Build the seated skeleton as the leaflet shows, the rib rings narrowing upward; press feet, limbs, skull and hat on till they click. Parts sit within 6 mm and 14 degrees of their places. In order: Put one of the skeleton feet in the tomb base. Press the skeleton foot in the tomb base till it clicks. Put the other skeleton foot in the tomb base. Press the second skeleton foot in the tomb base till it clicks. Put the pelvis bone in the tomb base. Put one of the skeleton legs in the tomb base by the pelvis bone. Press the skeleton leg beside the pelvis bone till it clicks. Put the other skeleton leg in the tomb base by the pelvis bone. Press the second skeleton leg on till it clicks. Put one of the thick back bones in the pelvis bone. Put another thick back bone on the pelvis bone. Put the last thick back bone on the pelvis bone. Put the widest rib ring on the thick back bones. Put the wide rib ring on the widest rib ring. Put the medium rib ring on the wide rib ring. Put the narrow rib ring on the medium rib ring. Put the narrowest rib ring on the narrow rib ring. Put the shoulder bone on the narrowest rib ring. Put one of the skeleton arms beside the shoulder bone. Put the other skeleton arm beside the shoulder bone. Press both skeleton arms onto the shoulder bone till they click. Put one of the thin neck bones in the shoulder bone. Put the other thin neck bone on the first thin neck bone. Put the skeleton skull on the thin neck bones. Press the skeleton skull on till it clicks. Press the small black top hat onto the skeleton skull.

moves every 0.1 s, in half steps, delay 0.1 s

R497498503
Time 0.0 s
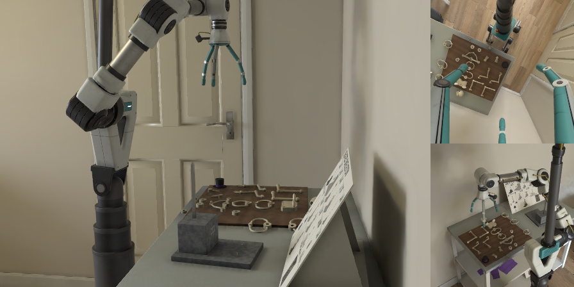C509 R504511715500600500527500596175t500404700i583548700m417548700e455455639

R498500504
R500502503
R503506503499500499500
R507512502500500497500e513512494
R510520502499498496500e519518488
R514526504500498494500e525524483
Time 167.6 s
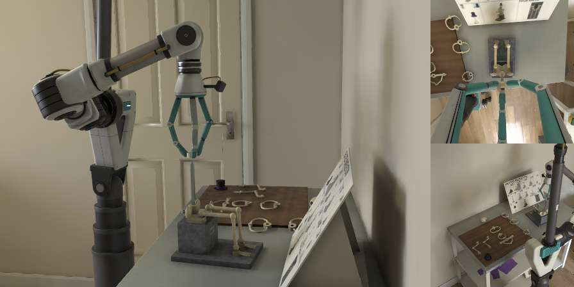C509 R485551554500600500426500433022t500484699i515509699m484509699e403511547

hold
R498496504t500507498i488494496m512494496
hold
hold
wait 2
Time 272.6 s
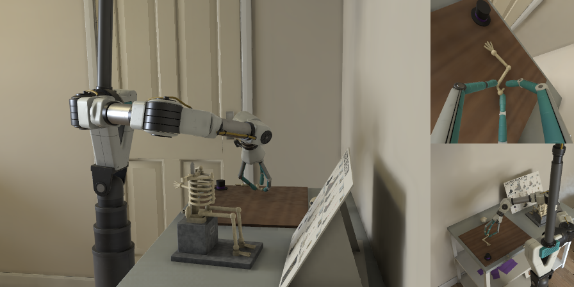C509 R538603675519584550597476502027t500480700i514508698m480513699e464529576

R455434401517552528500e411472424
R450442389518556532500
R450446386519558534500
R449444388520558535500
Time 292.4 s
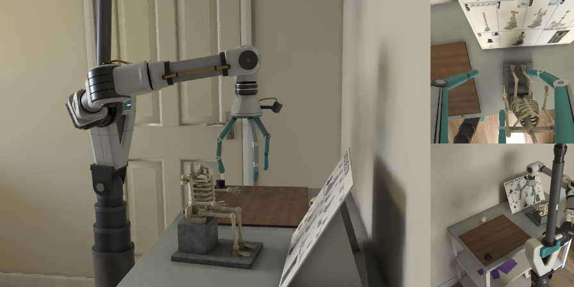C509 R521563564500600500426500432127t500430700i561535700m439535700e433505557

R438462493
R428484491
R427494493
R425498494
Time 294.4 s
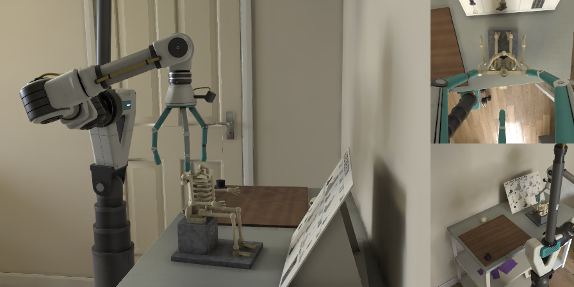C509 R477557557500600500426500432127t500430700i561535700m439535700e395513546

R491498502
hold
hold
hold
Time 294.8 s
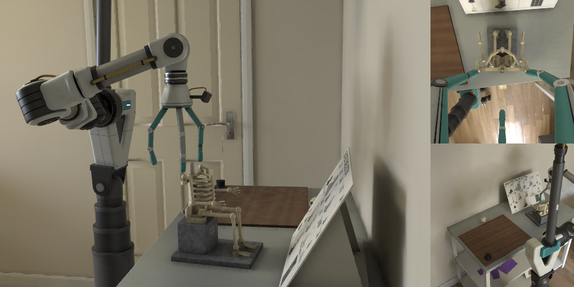C509 R476557557500600500427500432127t500430700i561535700m439535700e393514546

hold
R521496506e513488502
R543496507
R570498510
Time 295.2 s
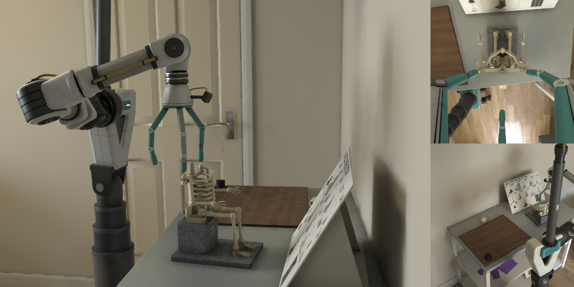C509 R477557557500600500426500432127t500430700i561535700m439535700e393514546

R582504511
R566524508
R543544507
R517560504
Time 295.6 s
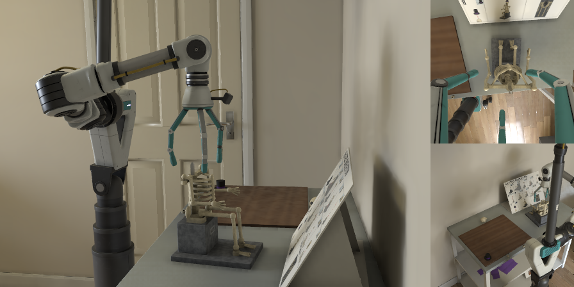C509 R490559558499600500427499432127t500430700i561535700m439535700e404509547

R505564503
R500566503
R499564501e485520495
R497560497e489516496
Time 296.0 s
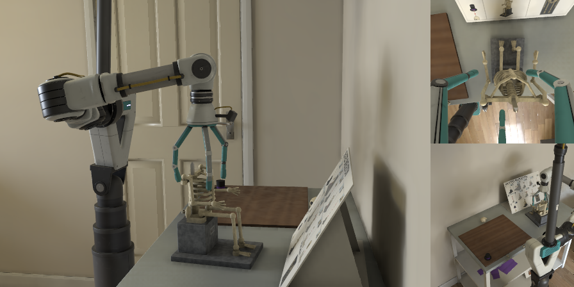C509 R491573558499600500426500432127t500430700i561535700m439535700e404514547

R496550493
R497532487
R498514486
R499502490
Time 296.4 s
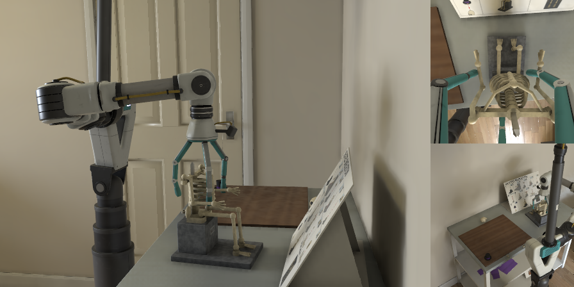C509 R491580556500600500427500432127t500430700i561535700m439535700e403515546

R497494497
R500474506
R501448510
R502418511
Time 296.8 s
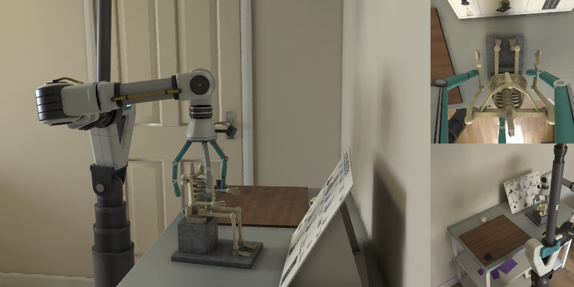C509 R491578555500600500426500432127t500430700i561535700m439535700e403515546

R498400510
R484398509
R464410508
R444440506
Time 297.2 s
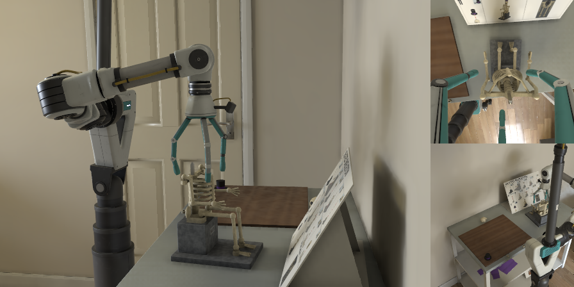C509 R490562557500600500427500432127t500430700i561535700m439535700e405511547

R432470504e444510494
R430490503e441516493
R436496503
R456498504
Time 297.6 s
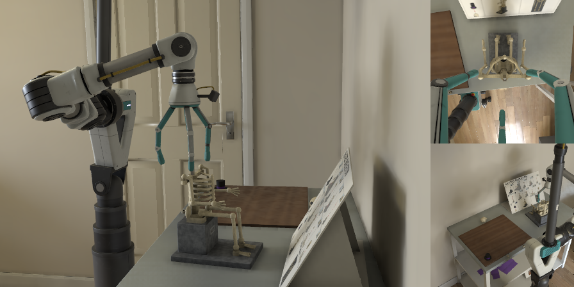C509 R479557557500600500427500432127t500430700i561535700m439535700e397512546

hold
hold
hold
hold
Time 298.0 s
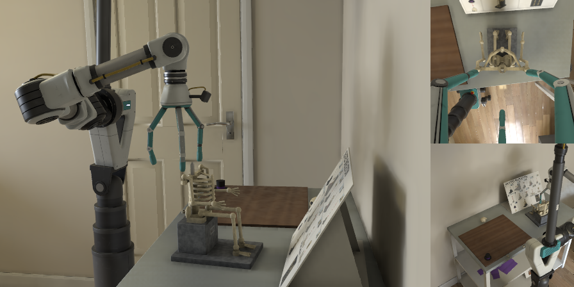C509 R475557557500600500427500432127t500430700i561535700m439535700e392514546

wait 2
R514496522
R530496543
R547496565
R558498577
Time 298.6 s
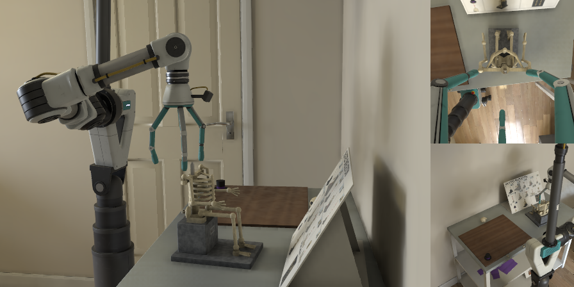C509 R477557560500600500427500432127t500430700i561535700m439535700e395512546

R561498585
R564498588e570468516
R564498588
R563500586
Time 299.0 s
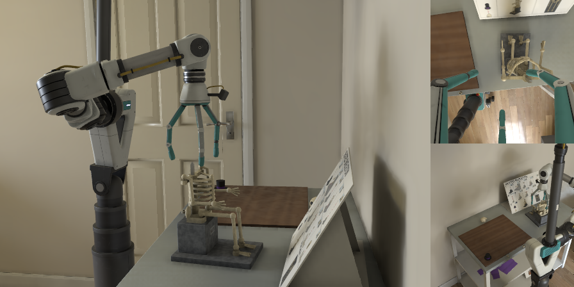C509 R488557573499600500426499432127t500430700i561535700m439535700e407508548

R557510580
R550524568
R533542546
R514558525
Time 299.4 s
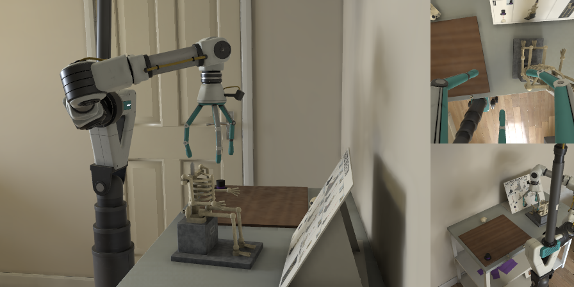C509 R499559587499600500427499432127t500430700i561535700m439535700e419503552

R502568509
R497572503e489524491
R499572501
R499566499
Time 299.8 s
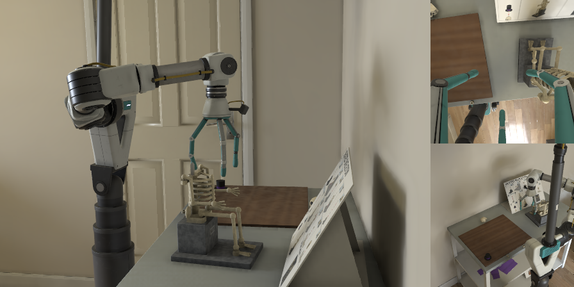C509 R501570590499600500426500432127t500430700i561535700m439535700e421507552

R499546490
R498526480
R500508476
R498502480
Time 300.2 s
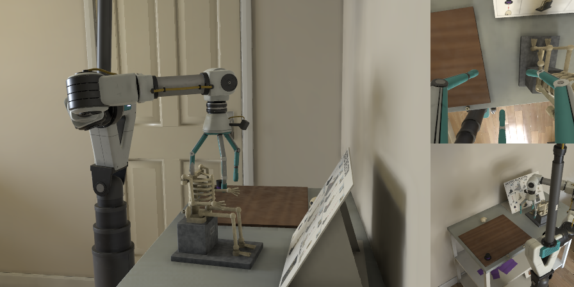C509 R501579588500600500427500432127t500430700i561535700m439535700e420510551

R499498487
R499494496
R501476504
R501454510
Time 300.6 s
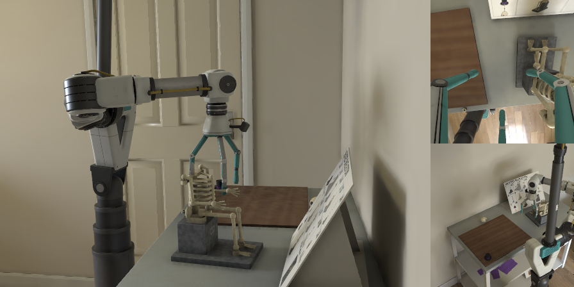C509 R501580585500600500426500432127t500430700i561535700m439535700e419511550

R502426511
R499408508
R493400501
R484408490e486474502
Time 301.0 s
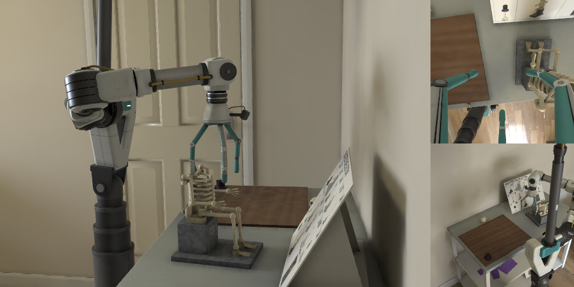C509 R501570586500600500427500432127t500430700i561535700m439535700e420507551

R472432474e469484495
R460462461e455498489
R452486452
R449494449
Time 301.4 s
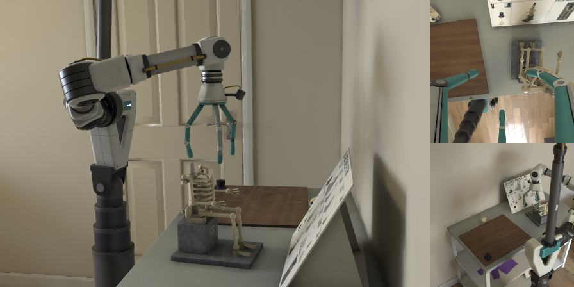C509 R497557582500600500426500432127t500430700i561535700m439535700e416504551

R449496449
R451496450
R451498450
R451498450
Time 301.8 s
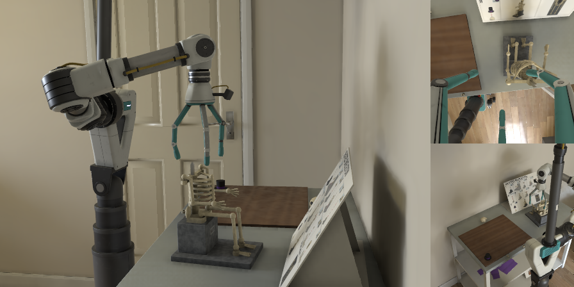C509 R489557572500600500427500432127t500430700i561535700m439535700e407507548

R451498450
R451498450
R455498455
R460496461
